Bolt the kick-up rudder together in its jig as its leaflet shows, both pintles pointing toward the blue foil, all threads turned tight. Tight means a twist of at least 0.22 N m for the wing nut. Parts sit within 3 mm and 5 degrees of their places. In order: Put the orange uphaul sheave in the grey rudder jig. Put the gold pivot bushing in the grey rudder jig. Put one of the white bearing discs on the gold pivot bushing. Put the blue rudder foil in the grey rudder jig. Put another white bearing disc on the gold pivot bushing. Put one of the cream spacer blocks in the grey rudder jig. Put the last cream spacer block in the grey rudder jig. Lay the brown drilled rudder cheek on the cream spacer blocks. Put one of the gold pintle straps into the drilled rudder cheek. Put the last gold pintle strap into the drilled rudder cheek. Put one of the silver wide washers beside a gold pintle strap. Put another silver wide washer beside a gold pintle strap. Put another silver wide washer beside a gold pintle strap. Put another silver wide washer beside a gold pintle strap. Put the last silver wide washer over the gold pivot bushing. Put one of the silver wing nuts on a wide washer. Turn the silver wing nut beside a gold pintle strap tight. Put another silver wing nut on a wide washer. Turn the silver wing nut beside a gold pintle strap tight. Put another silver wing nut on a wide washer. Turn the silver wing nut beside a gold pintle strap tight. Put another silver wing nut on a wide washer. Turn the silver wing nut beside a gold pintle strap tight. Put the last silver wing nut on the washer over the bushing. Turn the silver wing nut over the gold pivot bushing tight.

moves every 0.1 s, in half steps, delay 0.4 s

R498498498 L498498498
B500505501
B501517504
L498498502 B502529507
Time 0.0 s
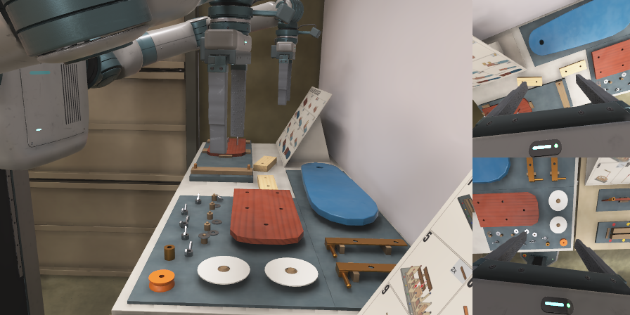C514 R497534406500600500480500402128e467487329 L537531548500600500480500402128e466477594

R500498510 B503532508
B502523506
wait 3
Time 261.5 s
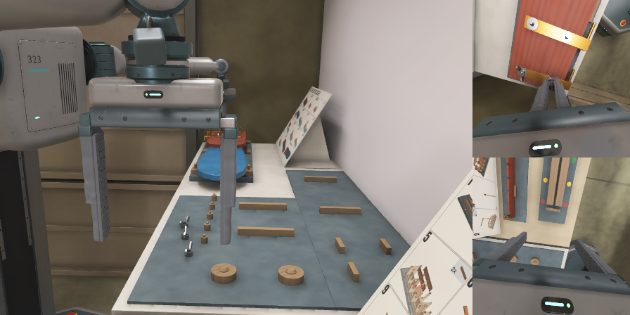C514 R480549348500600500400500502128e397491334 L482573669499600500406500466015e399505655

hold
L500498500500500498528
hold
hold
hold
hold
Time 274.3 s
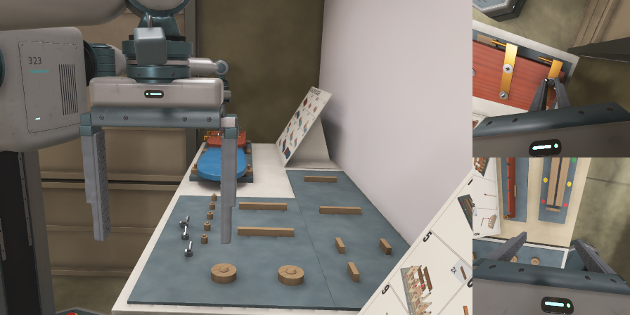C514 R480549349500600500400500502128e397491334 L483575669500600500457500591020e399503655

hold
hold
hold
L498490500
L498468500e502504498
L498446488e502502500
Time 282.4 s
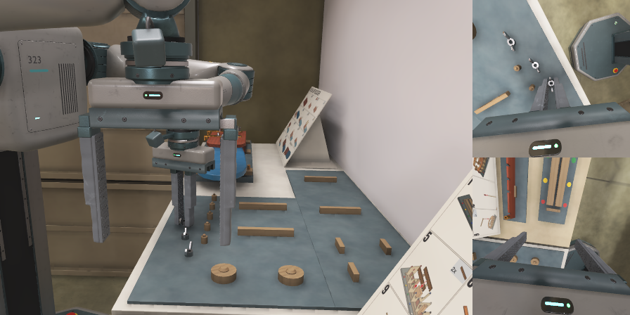C514 R480549348500600500400500502128e396491334 L472589448500600500408500540015e498513528

L525480649502464500500
L525486653502464500500e492486656
L525490653502464502500
L527492653502464502500
L527492651502464502500
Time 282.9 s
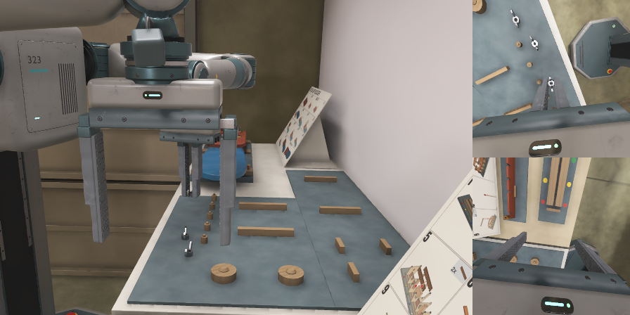C514 R480549348500600500400500502128e396491334 L475576463501600499404501527015e500507544

L527492651502464500500
L525492653502464500500
L525492653502464500500
L525492653500464500500e420492655
L525492651500464500500
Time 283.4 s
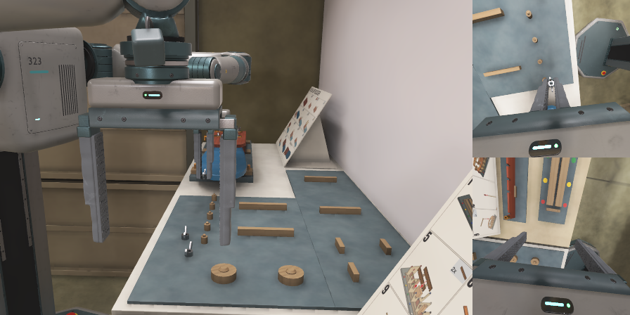C514 R480549348500600500400500502128e396491334 L480574491500600500400500504015e497505575

L527492651500464500500
L525494653502464500500
L527492653502464500500
L525492651502464500500
L527490651502464500500
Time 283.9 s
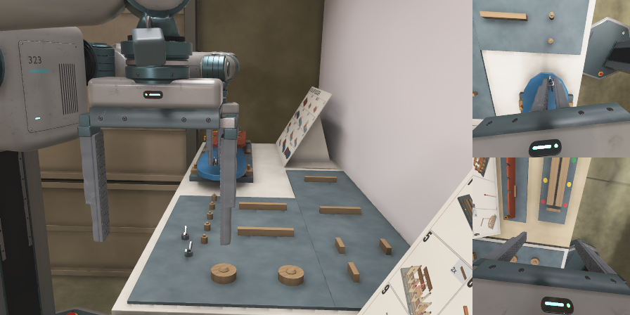C514 R480549348500600500400500502128e396490334 L486573520500600499402500480015e484504605

L525490651502464500500
L527490651502464498500
L525492651502464498500
L527492651502464498500
L525492651502462500500
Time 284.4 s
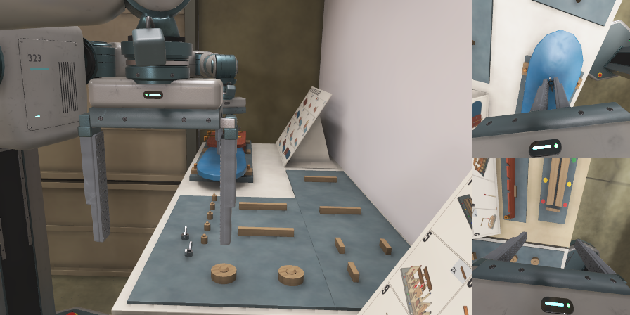C514 R480549348500600500400500502128e396490334 L491572548500600500409500458015e463503629

L525492651500462500500
L525492651500464500500
L527490651502464498500e429502529
L525490651502464498500e439502524
L525490651502464498500e449504518
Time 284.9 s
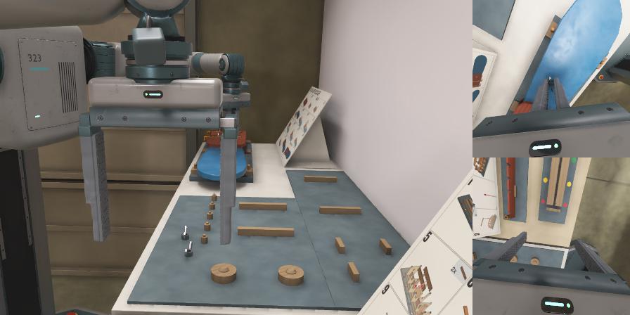C514 R480549348500600500400500502128e396490334 L496570577500600500422500437015e443502643

L525490649502464500500e459500515
L525490649502464500500e470500513
L523492641502466500500e480500509
L521492631502468498500e488500506
L518494607502474498500e494500504
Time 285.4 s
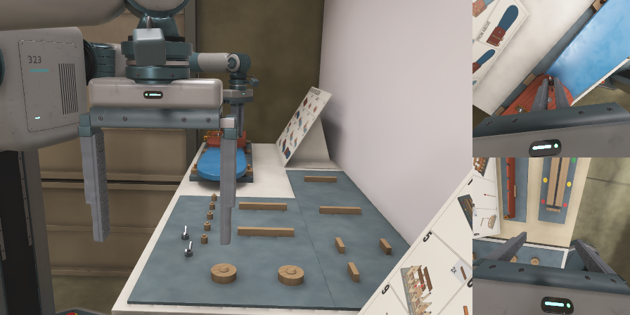C514 R480549348500600500400500502128e396491334 L501569603500600500437500422015e428502649

L513494583502480498500e500500502
L508494550e504500500
L503496526502494500500e506500500
Le506500498
hold
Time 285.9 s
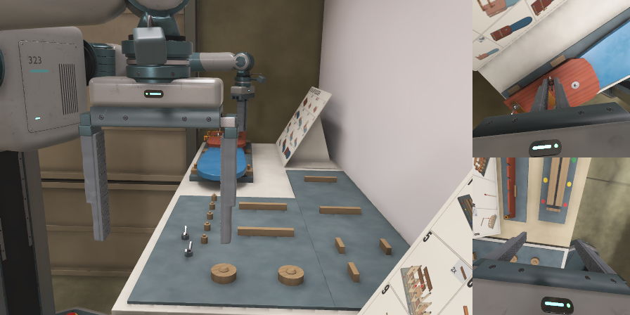C514 R480549348500600500400500502128e396491334 L506568632500600499458499409015e423502651

hold
hold
L498496498
L498496496
L498494494
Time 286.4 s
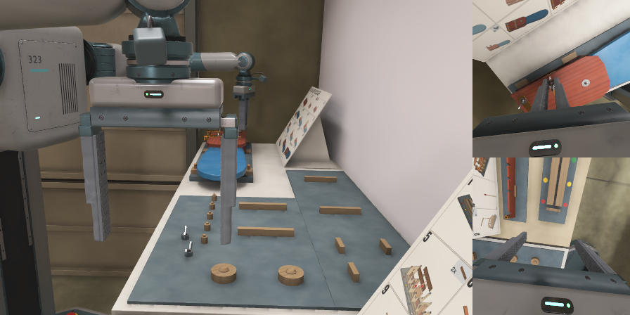C514 R480549348500600500400500502128e396491334 L508568639500600500463500407015e423502651

hold
L498496496
hold
hold
hold
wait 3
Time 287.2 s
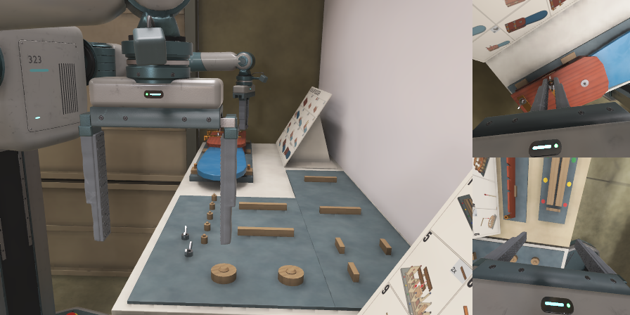C514 R480549348500600500400500502128e396491334 L508567638500600500463500407015e424502651

hold
L480498505
L466500511
L457506514
L464512513
L476518507
L486522503
L494522500
L496520500
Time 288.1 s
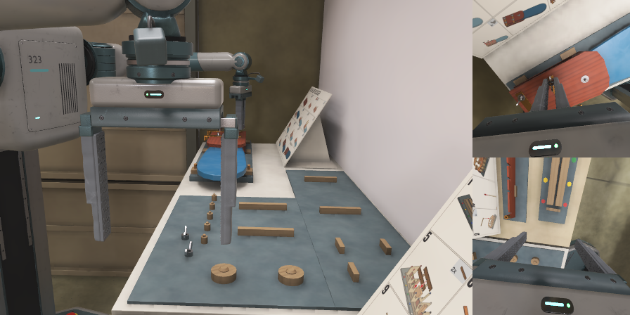C514 R480549348500600500400500502128e396491334 L503568639500600500463500407015e420502652

L496514500
L496508498500506500500
L498502498500544500500
L496500498500588500500e504504502
L496500498500626500500
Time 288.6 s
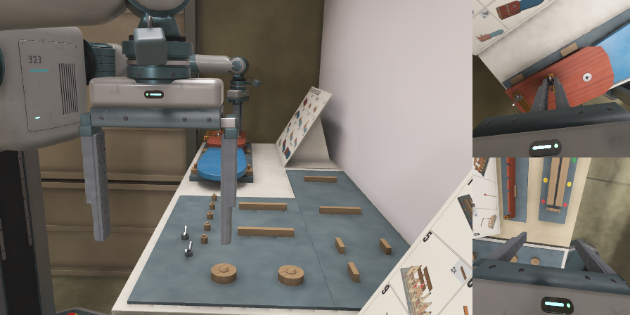C514 R480549348500600500400500502128e397491334 L502572640500600500463500407015e417502653

L496500498500646500500
L496500498500654500500
Re504500500 L496498498500648500500e504504498
L496498498500610500500
L496498498500566502500
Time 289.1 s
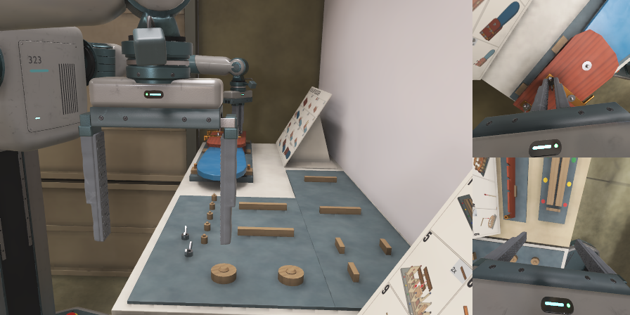C514 R480549348500600500400500502128e397491334 L502573640500600500428500431015e417502653

hold
hold
hold
hold
L496498498500502500528
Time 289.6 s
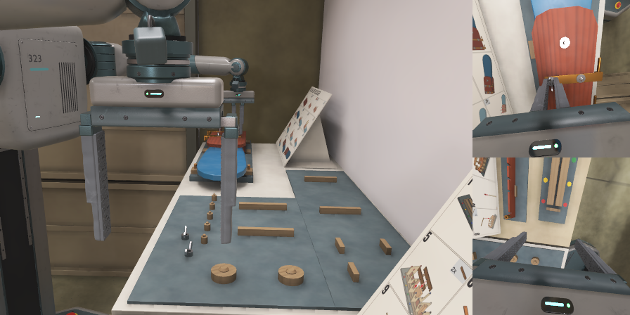C514 R480549349500600500400500502128e397491334 L502573640500600500400500499015e417502653

hold
L498498498
hold
L502498502
L517496527500496500500
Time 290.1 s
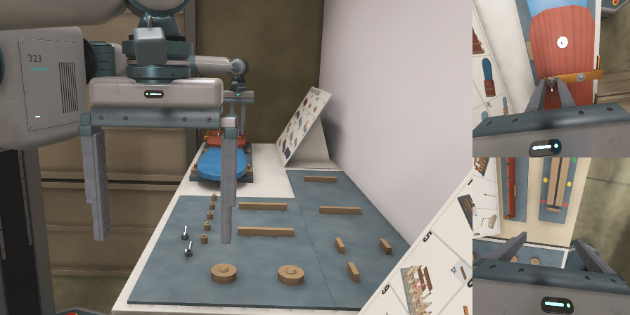C514 R480549348500600500400500502128e396491334 L501573640500600500400500502042e417503653

L536496547500492500500
L550496548500488500500
L553498528500486500500
L550498496500484500500
L543496472502484498500
L530498449502484498500
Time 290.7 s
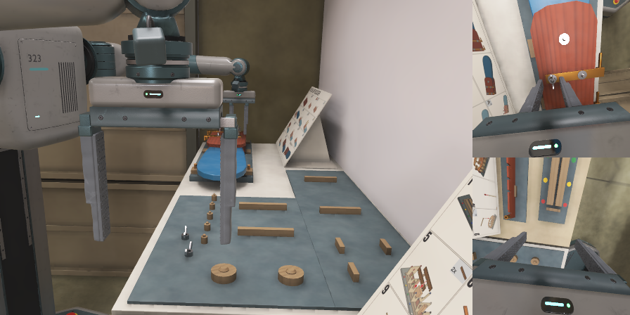C514 R480549348500600500400500502128e396491334 L503573642500600500400500502043e419502652

L512498436502486498500
L492498438500486498500
L474496445500486498500
L457496468500484500500
L448498490498484500500
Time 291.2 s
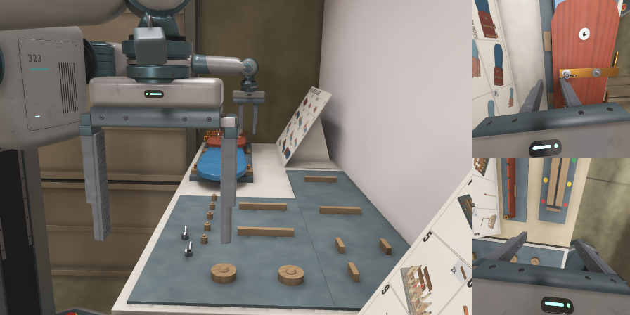C514 R480549349500600500400500502128e397491334 L512573644499600500400499491044e428502650

L447498518498484500500
L453498540498484500500
L464498559500486500500
L482498567500486502500e482506505
L502498566500486502500
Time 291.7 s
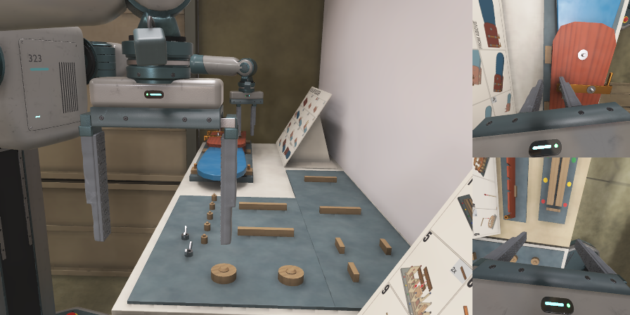C514 R480549348500600500400500502128e396491334 L509573635500600501402500482042e425502651

L520498555500486502500
L537498531500484500500
L548498508502484500500
L549498482502484498500
L543498462502486498500
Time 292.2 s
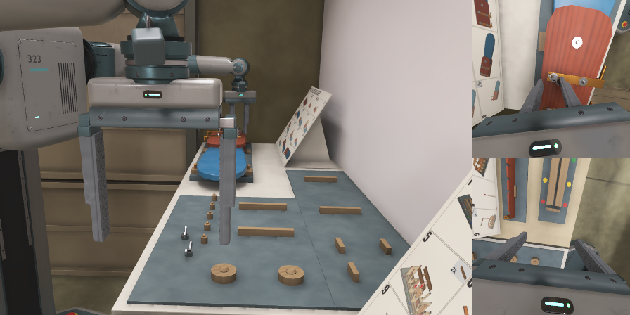C514 R480549348500600500400500502128e396491334 L503573645500600500404500473043e418502652

L530498445502486498500
L512498436500486498500
L492498440500484498500
L470498455500484500500
L453498478500484500500
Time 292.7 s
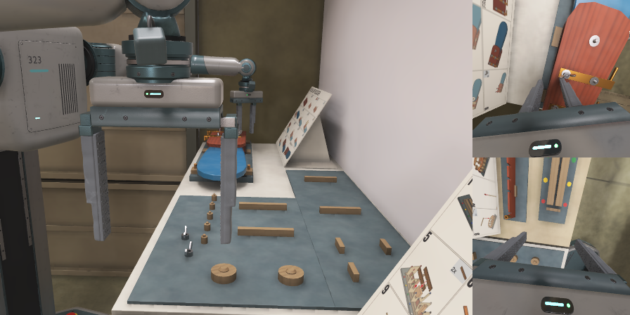C514 R480549349500600500400500502128e397491334 L511574647499600500407499463043e426503650

L444498500498486500500
L443498526498486500500
L448498546498486500500
L464498561500484502500
L482498565500484502500
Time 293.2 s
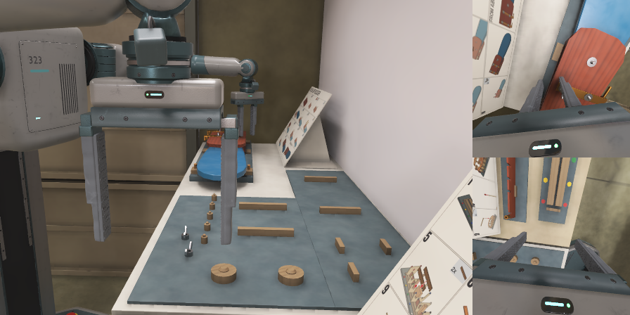C514 R480549348500600500400500502128e396491334 L511574638500600501411500455042e426503650

L506498558500486500500
L524498543500486500500
L541498519502486500500
L550498500502484500500
L551498474502484500500
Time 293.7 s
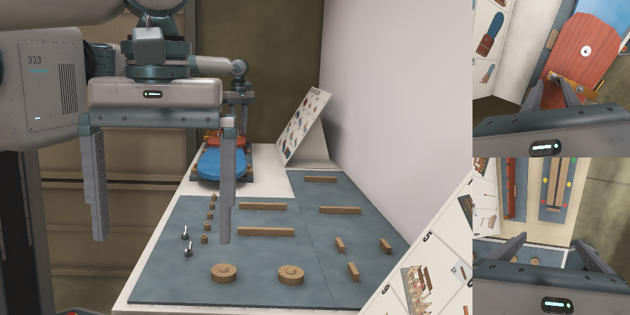C514 R480549348500600500400500502128e396491334 L502574644500600500416500446043e417502653

L546498456500486498500
L528498443500486498500
L510498440500486498500
L484496449500484500500
L461496465500484500500
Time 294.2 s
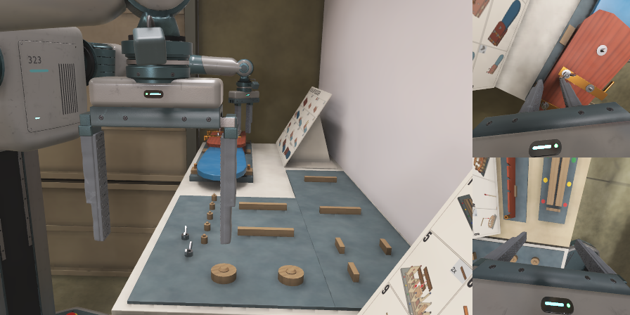C514 R480549348500600500400500502128e397491334 L508574650499600500421499438043e424502651

L444496486500484500500
Re504500500 L436498508500486500500e445502516
L437498530500486500500
L446498546498486500500
L464500557500484500500
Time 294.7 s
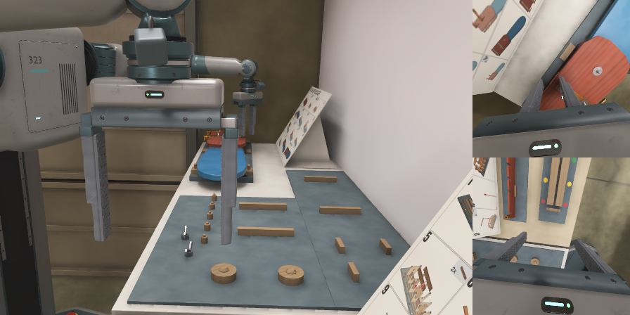C514 R480549348500600500400500502128e397491334 L511574640500600500428500430042e426502650

L486500560500484500500
L514498549500486500500
L533498535500486502500
L550498512500486500500
L558498492502486500500
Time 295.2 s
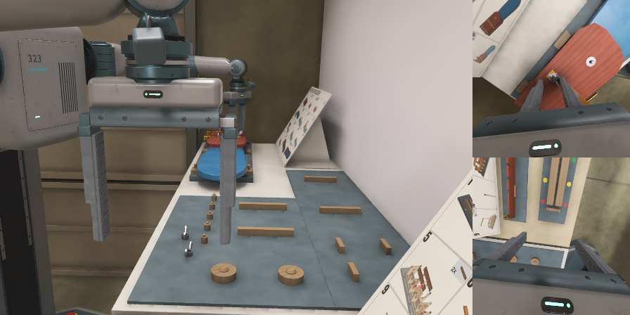C514 R480549348500600500400500502128e396491334 L500574645500600500435500424043e415502653

L553498470502484500500
L544498456502484498500
L524498447500484498500
L500498446500486498500
L472496455500486500500
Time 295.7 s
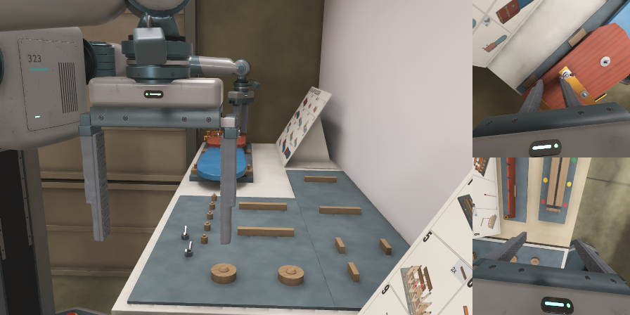C514 R480549348500600500400500502128e397491334 L506574651499600499443499418043e421502652

L451496470500486500500
L436498490500484500500
L434498508498486500500
L454498504498490500500
L478498493
